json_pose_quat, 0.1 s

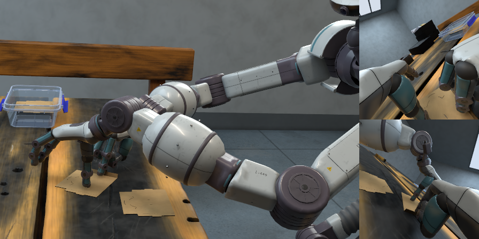R 890 25 797, 42 39 -82, 60 56 58, 0, tips 30 54 100, 26 60 154, 9 55 93. L 993 67 817, 23 -13 -97, -84 48 -26, 119, tips 21 14 152, 30 -130 154, 6 -130 154. Camera 1005 1366 1373, -22 -93 -30, -97 21 8
{"right": {"position": [0.890, 0.025, 0.797], "rotation": [0.121, 0.380, 0.874, 0.277], "gripper": 0.000, "thumb": [0.030, 0.054, 0.100], "index": [0.026, 0.060, 0.154], "middle": [0.009, 0.055, 0.093]}, "left": {"position": [0.993, 0.067, 0.817], "rotation": [0.067, -0.498, 0.857, -0.113], "gripper": 0.119, "thumb": [0.021, 0.014, 0.152], "index": [0.030, -0.130, 0.154], "middle": [0.006, -0.130, 0.154]}}

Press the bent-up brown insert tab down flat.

{"right": {"position": [0.886, 0.018, 0.794], "rotation": [0.120, 0.380, 0.874, 0.277], "index": [0.026, 0.059, 0.154]}, "left": {"position": [0.993, 0.068, 0.812], "rotation": [0.070, -0.498, 0.856, -0.118], "thumb": [0.022, 0.015, 0.151]}}
